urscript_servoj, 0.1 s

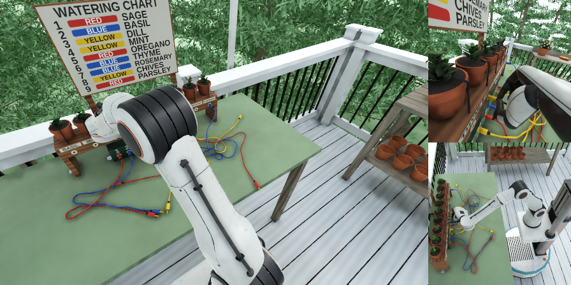R joints -14 30 95 -85 73 128, 743 -37 129, 45 -19 -87, -1 -98 21, 0, tips 23 55 155, 26 75 157, 9 63 93, -14 60 82, -31 59 75. Torso joints 471. Base. Head -33 44. Camera 8 112 721, 61 -39 -69, -54 -84 0
servoj([-0.2483, 0.5275, 1.6628, -1.4911, 1.2822, 2.2295])
rq_move(255)
set_thumb([0.023, 0.055, 0.155])
set_index([0.026, 0.075, 0.157])
set_middle([0.009, 0.063, 0.093])
set_ring([-0.014, 0.060, 0.082])
set_little([-0.031, 0.059, 0.075])
set_torso([0.471])
set_base([0.000, 0.000, 0.0000])
set_head([-0.5712, 0.7664])

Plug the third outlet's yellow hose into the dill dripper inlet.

servoj([-0.2463, 0.5374, 1.6436, -1.4929, 1.2759, 2.2200])
set_thumb([0.026, 0.066, 0.149])
set_index([0.029, 0.063, 0.151])
set_middle([0.009, 0.063, 0.091])
set_ring([-0.014, 0.061, 0.081])
set_little([-0.031, 0.058, 0.073])
